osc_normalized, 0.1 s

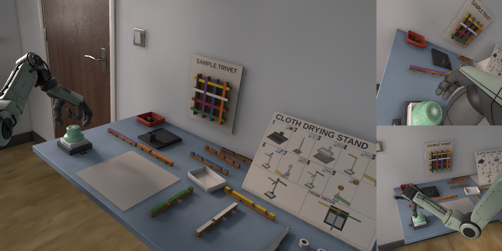R 525 275 915, 0 0 -100, 81 -59 0, 69, tips 19 13 148, 31 100 150, 8 101 150, -13 48 79. Base. Camera -64 -728 1421, 74 54 -40, 62 -78 9

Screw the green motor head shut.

[-0.013, -0.009, 0.089, 0.062, -0.100, -0.002, -0.22, 0.000, 0.000, 0.000, 0.000, 0.000, 0.000, 0.000, 0.000, 0.000, 0.000, 0.000, 0.000, 0.000, 0.000, 0.000]
